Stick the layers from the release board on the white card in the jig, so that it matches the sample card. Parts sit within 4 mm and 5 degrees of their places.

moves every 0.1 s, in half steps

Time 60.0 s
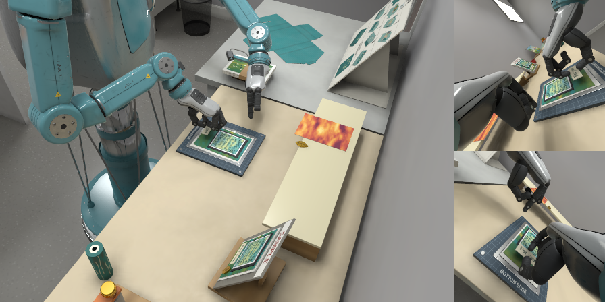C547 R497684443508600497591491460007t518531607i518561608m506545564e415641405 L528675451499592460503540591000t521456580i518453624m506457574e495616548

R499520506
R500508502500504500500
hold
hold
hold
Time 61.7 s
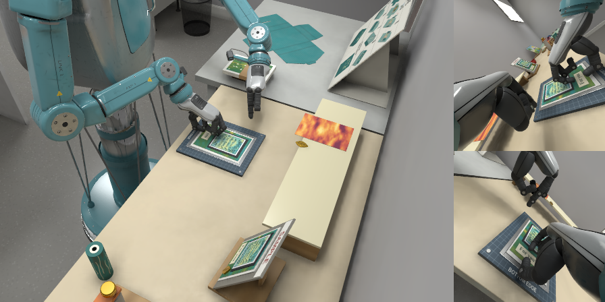C547 R498688444508600496590491458011t517528607i518564608m506545564e415642408 L528675451499592460503540591000t521456580i518453624m506457574e495616548

Rt500498500
hold
R500494500
R500486500i500501500m500500502
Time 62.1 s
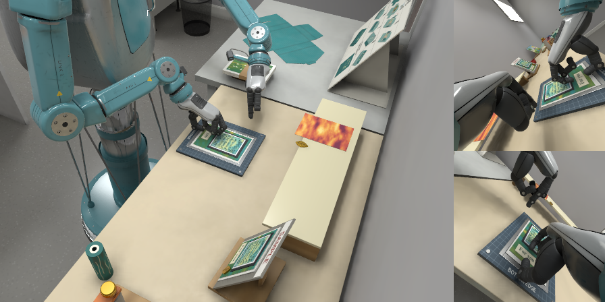C547 R498688444508600496590491458014t518526607i518566608m506545564e415642408 L528675451499592460503540591000t521456580i518453624m506457574e495616548

R500482500t500501500m500499505
R500484500m500499507
R500490500m500499507
hold
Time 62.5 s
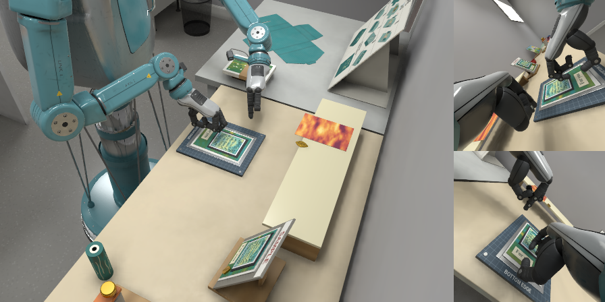C547 R498685444508600496590491458013t518527607i518566608m506543572e415642408 L528675451499592460503540591000t521456580i518453624m506457574e495616548

Rm500500503
hold
hold
R500490500500494500500t499497499i499503499
R502478498500486500500
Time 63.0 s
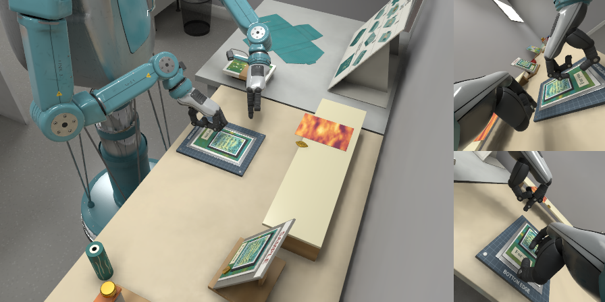C547 R497684444508600497591491459013t517527607i518567608m506543574e415642408 L528675451499592460503540591000t521456580i518453624m506457574e495616548

R511464494500474502500t499497500
R524454491499464504500
R547456481499456504500e555478432
R567462473500450502500e571468423 L498500500
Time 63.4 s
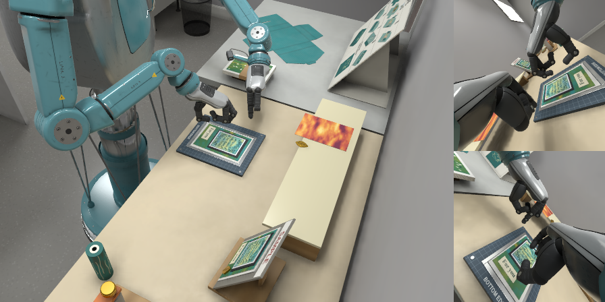C547 R504675441507600498599493487017t517524606i517569607m506543574e421639397 L528675451499592460503540591000t521456580i518453624m506457574e495616548

R576466469500448502500e575458423 L488502498
R578466467499448504500 L472504496
R580466467499448504500 L445508491
R580468467501448504500 L423514488
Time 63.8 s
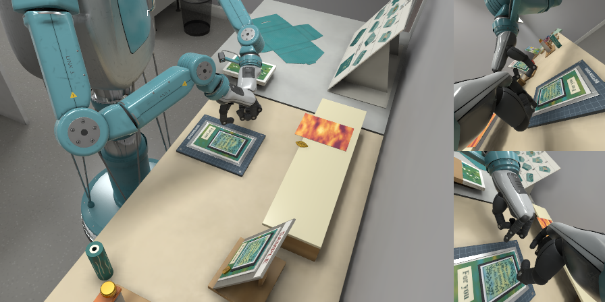C547 R521668434505600498597496525017t517524606i517569607m506543574e437629383 L520676450499592460503540592000t521456580i518453624m506457574e495616550

R581468465502448502500 L407516485e505494517
R581470465502448502500 L406516483498498502500e517478506
R581472465499448504500 L423514486e520474492
R583476466499448504500 L445516489
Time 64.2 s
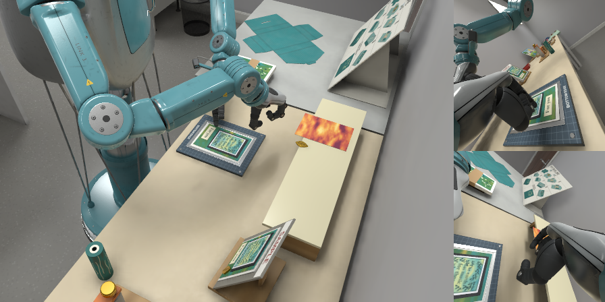C547 R538662427502600499580499560017t517524606i517569607m506543574e453617377 L502680447499591459502541591000t521456580i518453624m506457574e497613551

R582482468502448502500 L465518491
R578492469502448502500 L477522491
R571504472500452502500 L489522494
R562514474498458502500 L495522495
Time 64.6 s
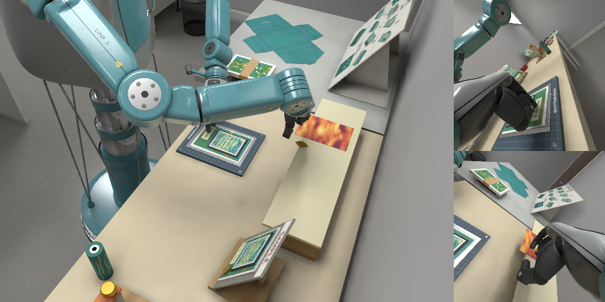C547 R552661422500600501557499582017t517524606i517569607m506543574e471610385 L498684445499591459502541591000t521456580i518453624m506457574e496614549

R547514481498470500500 L498516498
R529510488500480500500 L500506500
R514508491
R505504495498498500500 Li499499500
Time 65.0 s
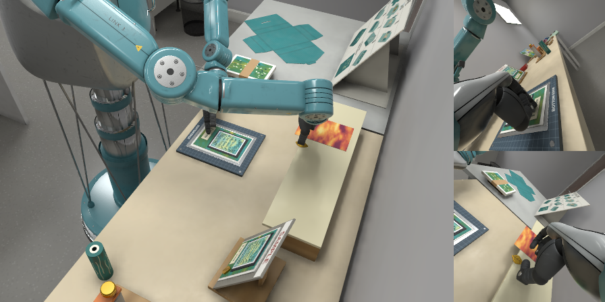C547 R559663419500600501543499590017t517524606i517569607m506543574e482604395 L498685445499591459502541591000t521456580i518453624m506457574e494618549

hold
hold
Li499497501
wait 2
R500510500 L500492500
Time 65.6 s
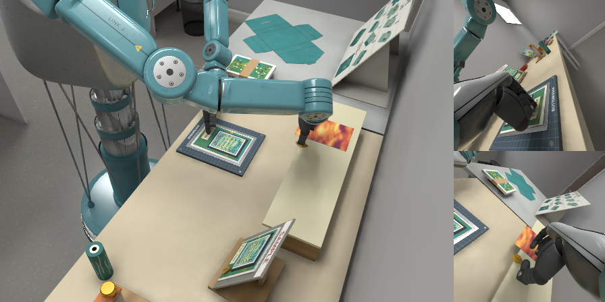C547 R559663419500600500543500590017t517524606i517569607m506543574e482604394 L498685445499591459502541591000t521456580i517452624m506457574e494618549

R500522500 L504480501
R500536500 L530470504
R500540502 L557470512i500501500
R500534502 L581476521
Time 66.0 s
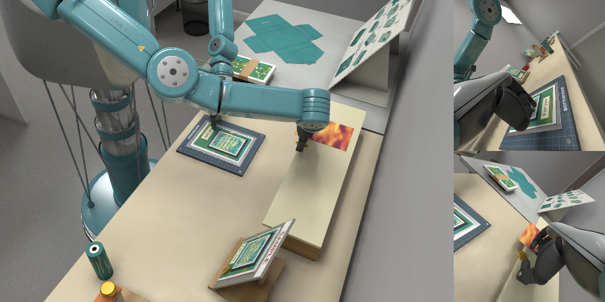C547 R559669419500600500543500590017t517524606i517569607m506543574e483606398 L504680446499591459502541591000t521456580i517451625m506457574e496615551

R500524500 L595478524
R500514498 L596482522
L586484518
L563490513
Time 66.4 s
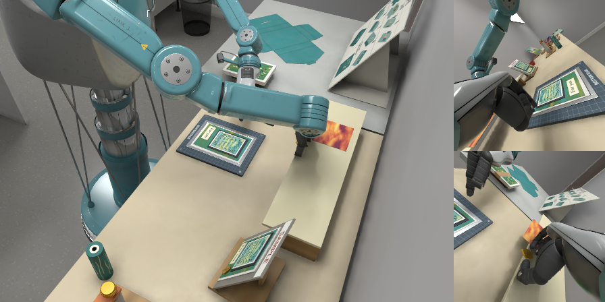C547 R559673419500600500543500590017t517524606i517569607m506543574e484606400 L523676450499591459502541591000t521456580i517452625m506457574e493618550

L539494508
R500500500 L520496504
hold
hold
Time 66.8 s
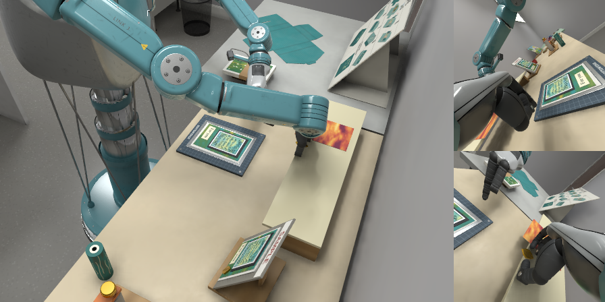C547 R559673419500600500543500590017t517524606i517569607m506543574e484606400 L528675451499591459502541591000t521456580i517452625m506457574e494617548

Rt500503500i500498500
Rt501505500i501495500
hold
Ri501495500
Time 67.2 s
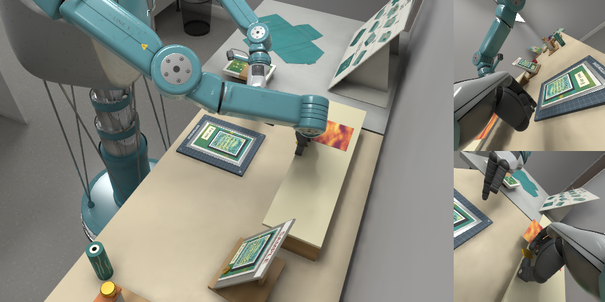C547 R559673419500600500543500590011t517528607i518565607m506543574e484606400 L528675451499591459502541591000t521456580i517452625m506457574e494617548

Rt500502500i500495500
Ri500495500
Rt500502500i500495500
Rt500503500i500501500
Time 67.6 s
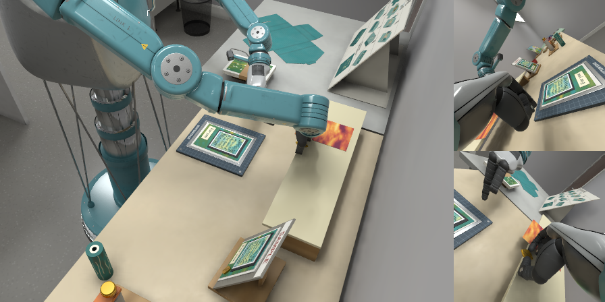C547 R559673419500600500543500590007t517530607i518561608m506543574e484606400 L528675451499591459502541591000t521456580i517452625m506457574e494617548

Rt500504500
Rt500500499i500498499
Rt501501498i501494498m500500497
hold
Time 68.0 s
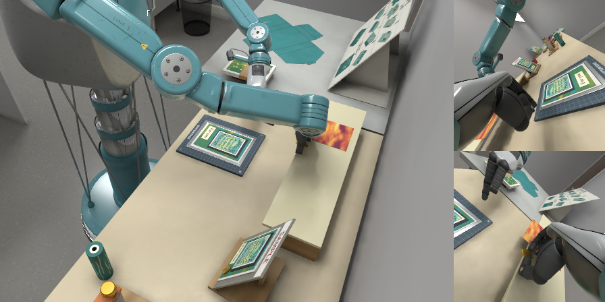C547 R559673419500600500543500590007t517531606i518561608m506543573e484606400 L528675451499591459502541591000t521456580i517452625m506457574e494617548

Rm500500497
Rt500503499m500500497
Rm500500497
Rm500500497
Rm500500497
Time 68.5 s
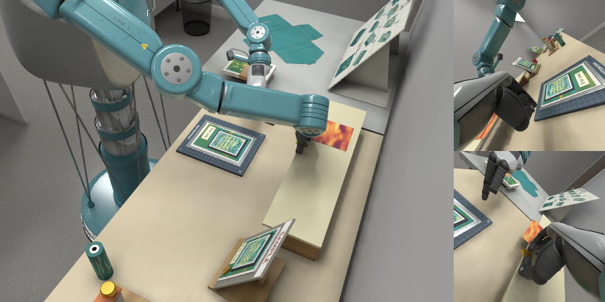C547 R559673419500600500543500590006t518531606i518562608m506544568e484606400 L528675451499591459502541591000t521456580i517452625m506457574e494617548

hold
R500496500m500500497
R500486498
R492476500t501503498i501495498m500500497
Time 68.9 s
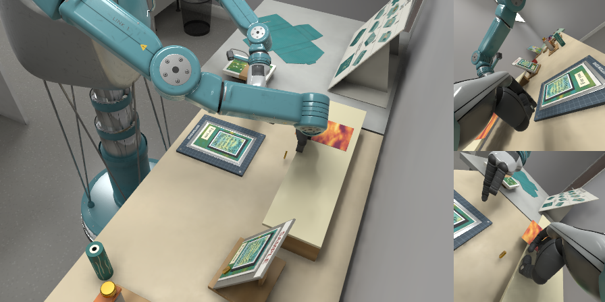C547 R559671419500600500543500590002t518533605i519557606m506544565e483606399 L528675451499591459502541591000t521456580i517452625m506457574e494617548

R478474508t500503499m500501498
R457484512t500500501i500500502m500500510
R461492510t500503502i500498502
Ri500497502
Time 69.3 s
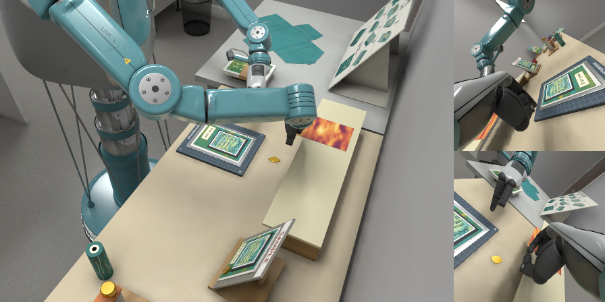C547 R552668420500600499543500590000t518536606i519555608m507543573e475610390 L528675451499591459502541591000t521456580i517452625m506457574e494617548

Rt500504500i500496500
Rt499503500i500496500
R496500501t499497500i499506500
R485498503500496500500t500490502i499513500
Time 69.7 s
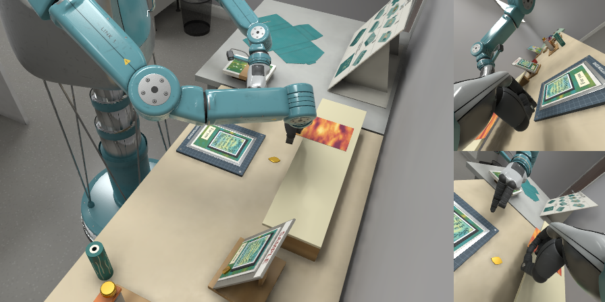C547 R551668421500600500543500590000t517537607i519555608m507544574e475610390 L528675451499591459502541591000t521456580i517452625m506457574e494617548

R473504505500490500500t500487500i498516499
R459516510500480500500t500490500
R455532509500474500500t499494500i499506500
R470552506500474500500t500497499
